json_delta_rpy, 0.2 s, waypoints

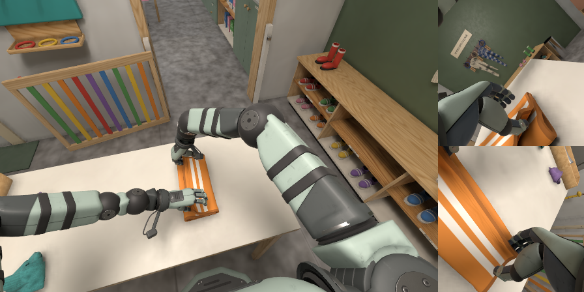R 578 -13 46, 14 -39 -91, 7 92 -38, 44, tips 12 11 105, 18 67 105, 3 68 105, -10 68 102. L 384 -11 49, 2 -40 -92, -2 92 -40, 44, tips 13 -11 104, 17 -67 105, 3 -68 105, -11 -68 102. Base. Head -15 52. Camera 128 -18 693, 59 -16 -79, -26 -97 0

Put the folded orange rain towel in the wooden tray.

{"right": {"position": {"x": 0.2, "y": 2.3, "z": 10.7}, "rotation": {"roll": 4.0, "pitch": 1.6, "yaw": 0.6}, "thumb": {"thumb_x": 0.1, "thumb_y": 0.1, "thumb_z": 0.0}, "index": {"index_x": -0.1, "index_y": 0.0, "index_z": -0.3}, "middle": {"middle_x": 0.1, "middle_y": 0.0, "middle_z": -0.4}, "ring": {"ring_x": 0.0, "ring_y": 0.1, "ring_z": 0.0}}, "left": {"position": {"x": 0.0, "y": 2.1, "z": 10.0}, "rotation": {"roll": 4.1, "pitch": 0.0, "yaw": 0.0}, "grip": 0.54, "thumb": {"thumb_x": 0.0, "thumb_y": -0.1, "thumb_z": 0.0}, "index": {"index_x": 0.0, "index_y": 0.2, "index_z": 0.0}, "middle": {"middle_x": 0.0, "middle_y": -0.9, "middle_z": -0.5}, "ring": {"ring_x": 0.0, "ring_y": -0.1, "ring_z": 0.0}}}
